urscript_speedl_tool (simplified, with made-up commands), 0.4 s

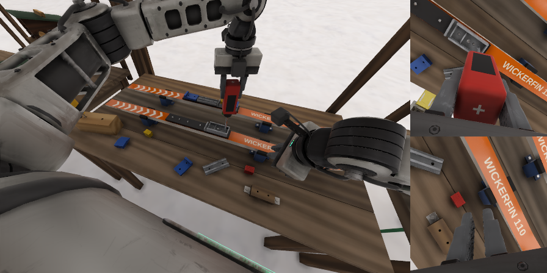R 192 325 201, -3 87 49, 58 -39 72, 13. L 80 251 369, 0 100 0, 100 0 1, 42. Base. Head 23 52. Camera 516, 0 78 62, 100 0 0

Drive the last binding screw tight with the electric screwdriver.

right: speedl(in_tool([0.000, 0.000, 0.000, 0.00, 0.00, 0.00]), a=5)
right: rq_move(225)
left: speedl(in_tool([0.018, -0.048, -0.047, 0.00, 0.00, 0.00]), a=5)
left: rq_move(190)
set_base([0.000, 0.000, 0.000])
set_head([0.00, 0.00])
